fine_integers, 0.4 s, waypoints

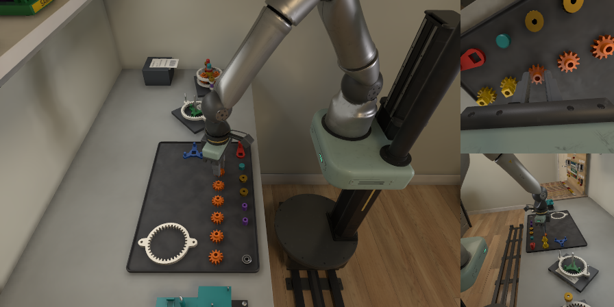R 473 188 27, 0 0 -100, 34 94 0, 22. Base. Camera 441 762 662, 0 -71 -71, -100 0 1
47264,18807,2689,5424,30943,17,2189,0,0,0

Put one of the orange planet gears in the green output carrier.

47260,18773,3193,5428,30942,21,689,-1,-7,0
